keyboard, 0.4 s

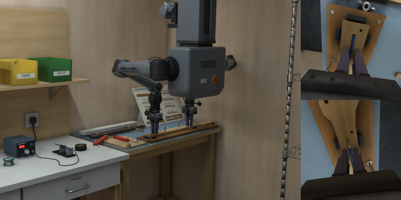R 273 638 2917, 0 100 0, 70 0 -71, 15. L 34 638 2682, 0 100 0, -70 0 71, 15. Base. Camera 1588, 0 16 99, 100 -1 0

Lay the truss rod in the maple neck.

R> a4 r26 s2 z9 L> a6 r26 s4 z9
